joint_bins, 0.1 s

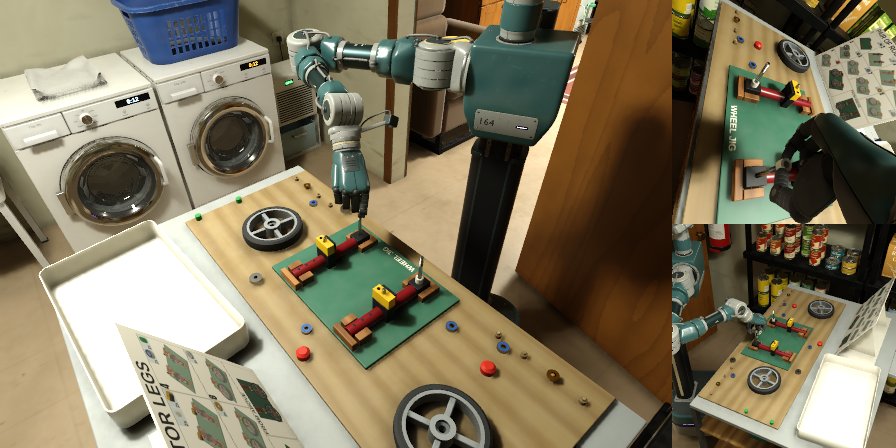R joints 95 90 -101 138 75 -50 17, 387 -215 114, 0 0 -100, 82 57 0, 4, tips 18 33 107, 18 58 109, 6 45 63, -10 43 56, -22 42 51. Torso joints 686. Base. Camera 1060 118 703, -67 -39 -64, -47 88 -5

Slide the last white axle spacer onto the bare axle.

127 127 127 128 126 129 129 0 128 128 128 128 128 128 128 128 128 128 128 128 128 128 128 128 128 128 128
